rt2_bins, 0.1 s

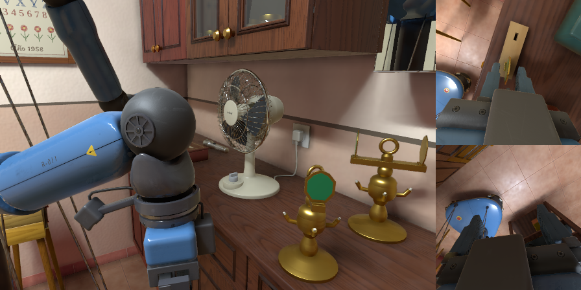R 383 -355 114, 8 -7 -99, 3 -100 7, 94. L 236 743 76, -19 28 -94, 83 56 0, 30. Base. Camera 392 -633 389, 12 96 -25, 99 -12 0

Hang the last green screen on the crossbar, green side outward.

0 128 128 128 128 128 128 0 128 129 123 128 128 128 175 128 128 128
